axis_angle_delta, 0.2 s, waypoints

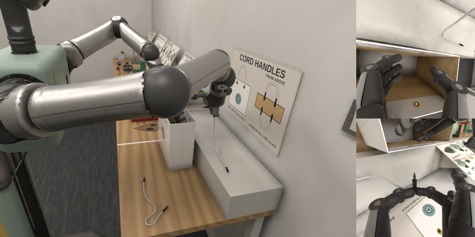R 672 20 293, 17 66 -73, -4 75 66, 0, tips 0 -10 129, 23 78 145, 0 6 131, -23 77 145. L 569 89 208, 40 -29 -87, 2 -95 32, 56, tips 0 38 145, 23 -36 147, 0 -36 147, -23 -36 147. Base. Camera 299 -759 659, 26 86 -45, 96 -27 4

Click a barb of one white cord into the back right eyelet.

right position: 0.0 2.0 -2.8; rotation: 0.87 -0.10 -0.48 0.3; gripper: 0.0; thumb: 0.0 0.9 -0.6; index: 0.0 -0.1 0.0; middle: 0.0 -1.5 -1.0; ring: 0.0 0.0 0.0
left position: 0.0 0.0 0.0; gripper: 5.6; thumb: 0.0 0.0 0.0; index: 0.0 0.0 0.0; middle: 0.0 0.0 0.0; ring: 0.0 0.0 0.0
base: 0.0 0.0 0.0
